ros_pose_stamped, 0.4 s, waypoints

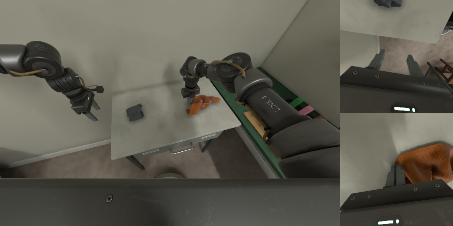R 652 -137 815, 2 -8 -100, 29 -95 8, 3. L 449 376 952, 0 0 -100, -98 -18 0, 60. Base. Head 0 55. Camera 122 1 1422, 57 0 -82, 0 -100 0
right_pose: {position: {x: 0.6523, y: -0.1374, z: 0.8154}, orientation: {x: 0.988, y: 0.149, z: 0.005, w: 0.042}}
right_gripper: {position: 0.0029}
left_pose: {position: {x: 0.4494, y: 0.3759, z: 0.9517}, orientation: {x: 0.767, y: -0.641, z: 0.002, w: 0.001}}
left_gripper: {position: 0.0602}
base: {forward: 0.0000, left: 0.0000, turn_left: 0.000}
head: {pan: 0.001, tilt: 0.959}

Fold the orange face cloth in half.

right_pose: {position: {x: 0.6542, y: -0.1434, z: 0.8152}, orientation: {x: 0.988, y: 0.149, z: 0.005, w: 0.042}}
right_gripper: {position: 0.0000}
left_pose: {position: {x: 0.4500, y: 0.3758, z: 0.9516}, orientation: {x: 0.767, y: -0.641, z: 0.001, w: 0.001}}
left_gripper: {position: 0.0608}
base: {forward: 0.0002, left: 0.0000, turn_left: 0.000}
